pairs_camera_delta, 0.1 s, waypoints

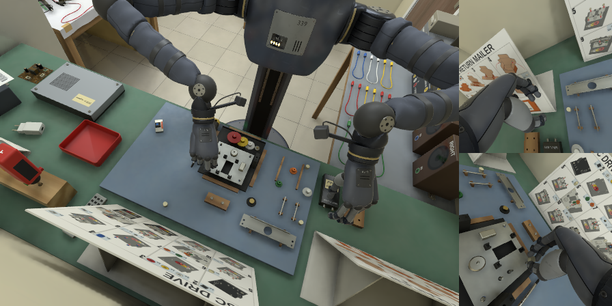R -60 31 740, -10 57 81, 13 82 -56, 4, tips 15 35 124, 24 54 125, 6 54 125, -10 43 56, -22 42 51. L 252 125 599, -10 53 84, 1 -84 54, 34, tips 15 -22 124, 24 -71 126, 6 -72 126, -10 -40 66, -21 -39 59. Camera 708, 10 -53 -84

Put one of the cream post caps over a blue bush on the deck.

R: position x=+2 y=-1 z=+4 rotation rx=-0.6 ry=-0.2 rz=-0.2 grip=-4 thumb thumb_x=+0 thumb_y=+6 thumb_z=-2 index index_x=-1 index_y=-4 index_z=-1 middle middle_x=+0 middle_y=-4 middle_z=-2 ring ring_x=+0 ring_y=+0 ring_z=+0 little little_x=+0 little_y=+0 little_z=+0 | L: position x=-1 y=-1 z=+0 grip=-1 thumb thumb_x=+0 thumb_y=+0 thumb_z=+0 index index_x=+0 index_y=+0 index_z=+0 middle middle_x=+0 middle_y=+0 middle_z=+0 ring ring_x=+0 ring_y=+0 ring_z=+0 little little_x=+0 little_y=+0 little_z=-1
